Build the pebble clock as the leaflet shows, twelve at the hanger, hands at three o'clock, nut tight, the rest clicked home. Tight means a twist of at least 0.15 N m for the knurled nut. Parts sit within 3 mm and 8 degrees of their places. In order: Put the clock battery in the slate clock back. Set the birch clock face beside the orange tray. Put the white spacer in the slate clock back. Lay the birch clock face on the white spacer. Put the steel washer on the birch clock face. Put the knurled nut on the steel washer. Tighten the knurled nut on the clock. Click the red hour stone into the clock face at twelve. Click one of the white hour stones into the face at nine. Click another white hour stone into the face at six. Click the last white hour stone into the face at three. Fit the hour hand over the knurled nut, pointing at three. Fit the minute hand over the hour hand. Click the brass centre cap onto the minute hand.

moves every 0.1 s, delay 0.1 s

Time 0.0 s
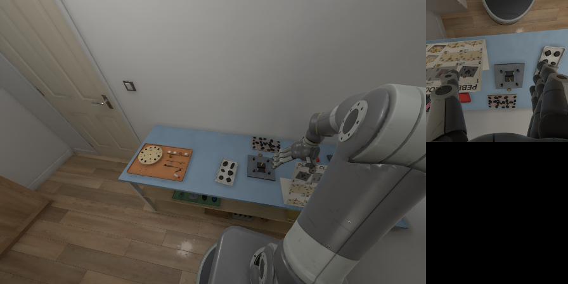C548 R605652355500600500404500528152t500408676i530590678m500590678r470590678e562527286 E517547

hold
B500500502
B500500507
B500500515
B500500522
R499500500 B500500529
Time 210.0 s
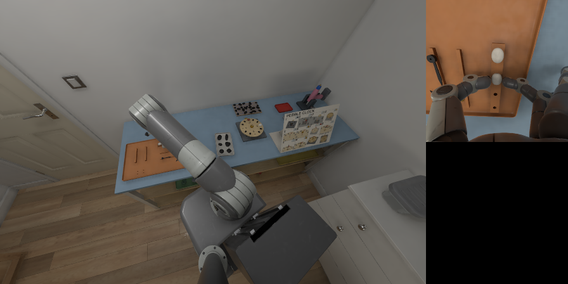C557 R412725403500600500476500597020t500477658i530624657m500520661r470624657e448587343 E466557

Rt500503500m500494500
Rt500503500m500494500
Rt500499499m500499499
Rt500501498i500497502m500496497r500497502
Ri500493506m500495497r500493506
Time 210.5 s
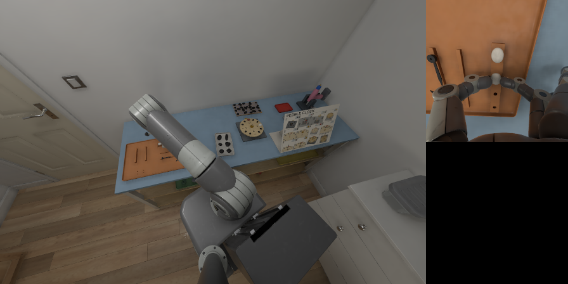C557 R412725403500600500476500597014t500478659i530624657m500516661r470624657e448586343 E466557

Rt500503499i500492506r500492506
Ri500493506r500492506
R500499499i500492506r500492506
R500497500i500492505r500494505
R500496500i500493505r500493504
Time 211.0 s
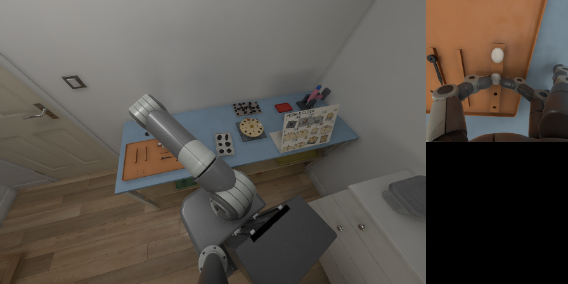C557 R412725403500600500476500597014t500479658i530613666m500515660r470613666e448586343 E466557

R500494500i500494504r500494504
R500493500
R500492500
R500490500
R500491500
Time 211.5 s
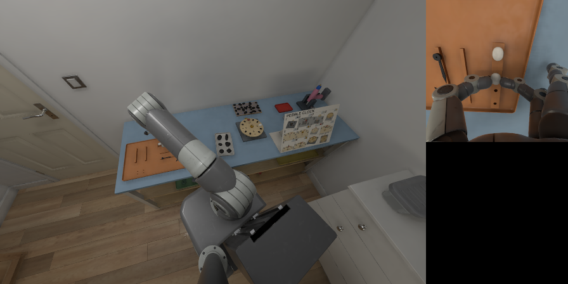C557 R412721403500600500476500597013t500478658i530606671m500515660r470606671e448584342 E466557

R500493500
R500496501
hold
hold
hold
R510494501t500504498i500498501m500493497r500498501
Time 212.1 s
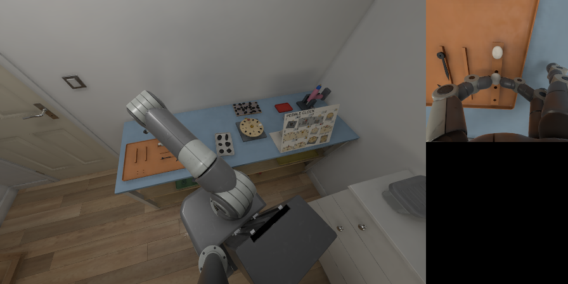C557 R412719403500600500476500597013t500478658i530606671m500515660r470606671e448582341 E466557

R521489504t500505497i500495502m500492496r500495502
R532486507t500506497i500494503m500491496r500494503
R540485509i500493503r500493503e517478504
R545483509500500500500i500494503r500494503
R549483510
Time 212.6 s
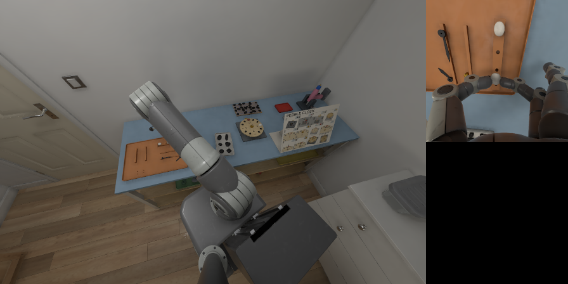C557 R423714405500600500476500597013t500478658i530601673m500515661r470601673e454573343 E466557

R550485510
R551487511
R551489511
R551492511i500499501r500499501
R552496511
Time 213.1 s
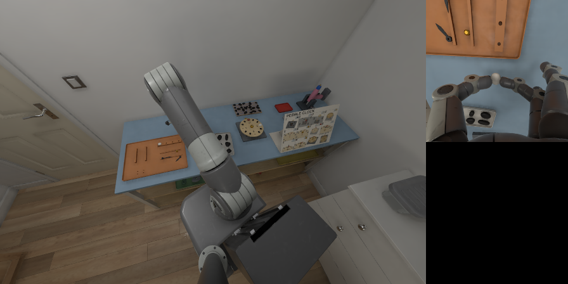C557 R453705412500600500476500597013t500478658i530596676m500515661r470596676e470562348 E466557

R552498511
R552499511
R552500511500501499500
R552500511
R551500511
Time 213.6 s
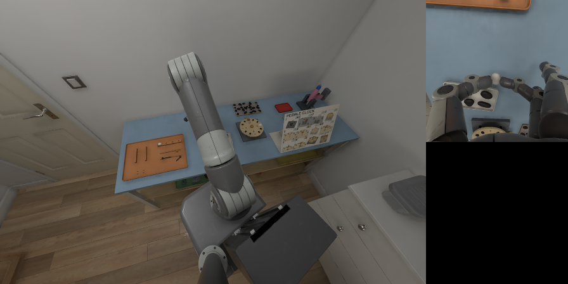C557 R483704418500600500477500597013t500478658i530595677m500515661r470595676e485559355 E466557

R552500511
R552500511
R552501511500501500500
R552501511
R552502511e527508510
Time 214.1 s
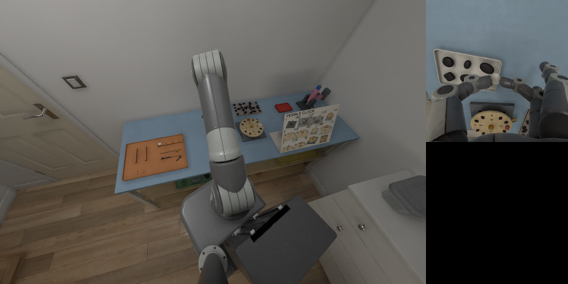C557 R512704425500600500477500597013t500478658i530595677m500515661r470595676e502560361 E466557

R552503511e527509509
R552504510e529511509
R551505511e530512509
R549505511e528514509
R545506509
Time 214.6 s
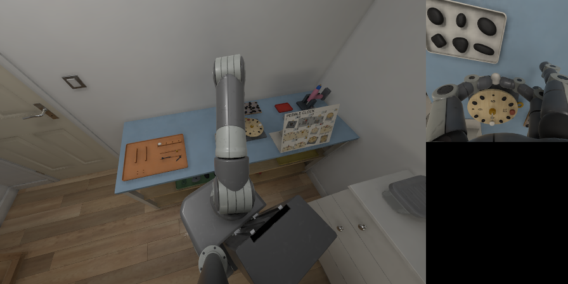C557 R538706430500600500478500597013t500478658i530595677m500515661r470595677e518565367 E466557

R539506508
R532506507
R523507505
R514508503
R506505501
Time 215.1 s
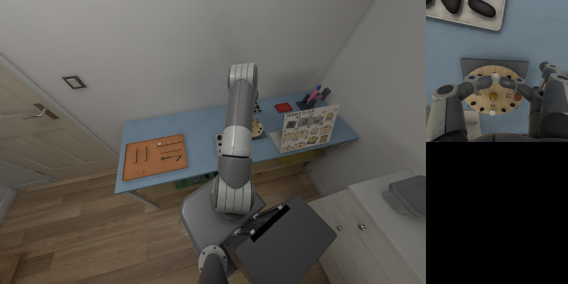C557 R561710435500600499478501597013t500478658i530595677m500515661r470595677e530573370 E466557

hold
hold
hold
hold
R500503499
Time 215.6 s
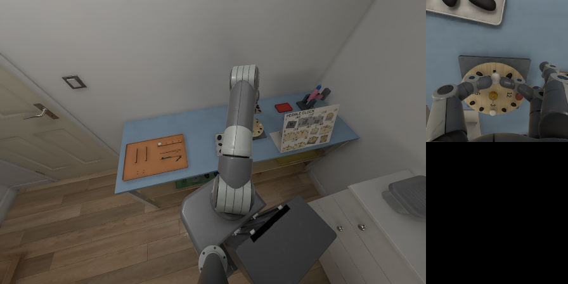C557 R562711435500600500478500597013t500478658i530595677m500515661r470595677e531575371 E466557

R500506499
R500508499
R500508499
R500506499
R500504499
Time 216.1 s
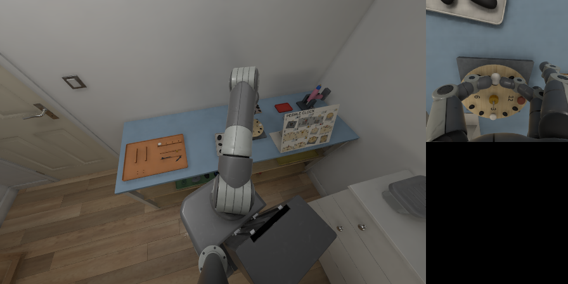C557 R562715435500600500478500597013t500478658i530595677m500515661r470595677e531577371 E466557

R500503499
hold
R500502500
R500503500
R500504500
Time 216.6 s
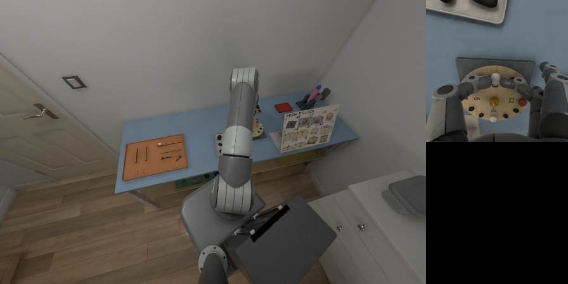C557 R563717435500600500478500597013t500478658i530595677m500515661r470595677e532577372 E466557

R499504500
R499504501
R499503501
hold
hold
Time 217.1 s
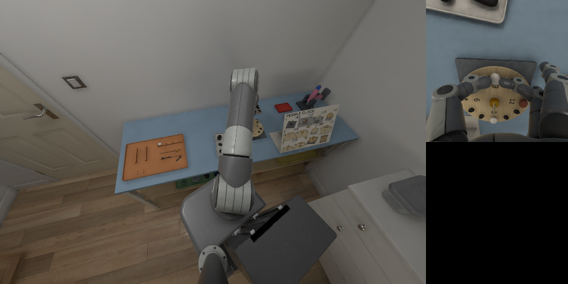C557 R563717435500600500478500597013t500478658i530595677m500514660r470595677e532578372 E466557

Rm500493498
R499503501
hold
R500502500
hold
R499501500
R498500500
hold
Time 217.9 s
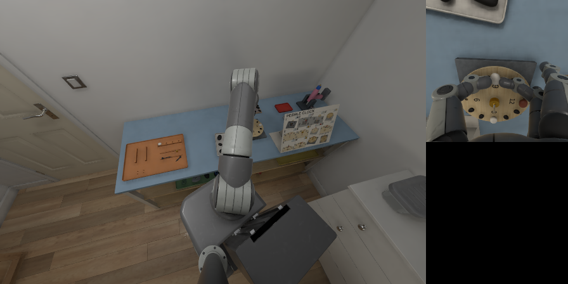C557 R563717435500600500478500597013t500478658i530595677m500514660r470595677e532578372 E466557

R499500501
R500500501
R500501501
R500502501
R500503500
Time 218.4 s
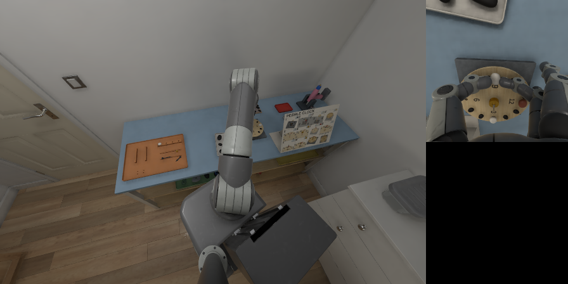C557 R562717435500600500478500597013t500478658i530595677m500514661r470595677e532578372 E466557

hold
R501502501
R501501502
R502501501
R502501500
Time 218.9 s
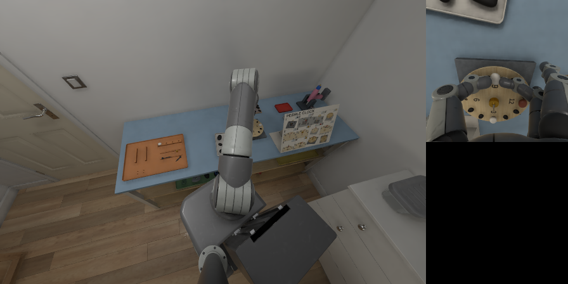C557 R563717435500600500478500597013t500478658i530595677m500514660r470595677e532578372 E466557

R502500500
hold
R501502499
hold
R501503499
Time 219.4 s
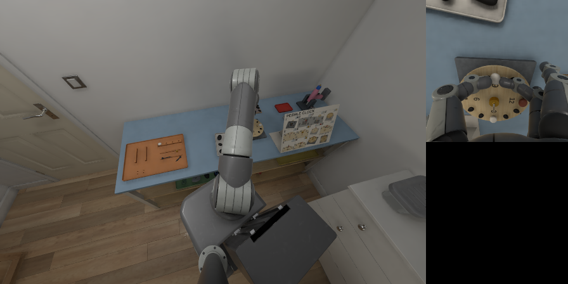C557 R563717435500600500478500597013t500478658i530595677m500514660r470595677e532578372 E466557

hold
R500503499
R500502499
R500501498
hold
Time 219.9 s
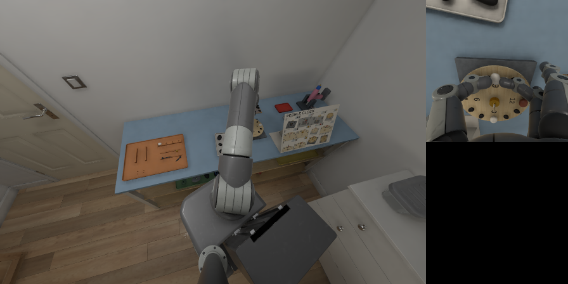C557 R563717435500600500478500597013t500478658i530595677m500514660r470595677e532578372 E466557

R499500498t500507496m500494498
R499499499
R500500500
R500502500
R500503500m500492496
